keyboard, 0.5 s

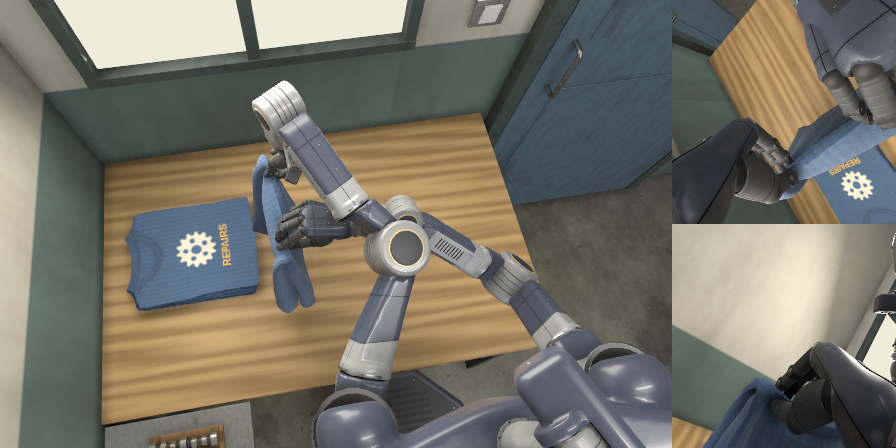R -87 891 333, -78 61 -13, -62 -79 -1, 3, tips 15 32 124, 21 50 126, 3 49 127, -13 49 123, -27 49 110. L -114 889 489, -60 80 -2, -77 -58 -27, 1, tips 17 -36 125, 20 -53 126, 6 -51 126, -12 -48 122, -27 -49 109. Base. Camera 1314, 1 92 39, 100 -2 0

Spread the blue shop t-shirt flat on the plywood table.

R> a2 x3 L> a2 f1 x1 B 34 117 0.1
